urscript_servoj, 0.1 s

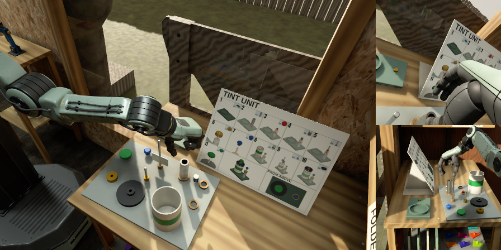R joints -6 51 53 30 -79 -51, 807 192 151, 1 3 -100, 54 84 3, 46, tips 20 23 149, 31 89 150, 8 89 150, -13 48 79. Torso joints 627. Camera 1011 -292 770, -26 67 -70, 91 41 5
servoj([-0.1058, 0.8822, 0.9272, 0.5245, -1.3792, -0.8848])
rq_move(152)
set_thumb([0.020, 0.023, 0.149])
set_index([0.031, 0.089, 0.150])
set_middle([0.008, 0.089, 0.150])
set_ring([-0.013, 0.048, 0.079])
set_torso([0.627])

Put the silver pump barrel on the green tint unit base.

servoj([-0.0834, 0.9251, 0.7867, 0.5602, -1.3169, -0.9903])
rq_move(149)
set_ring([-0.013, 0.048, 0.080])
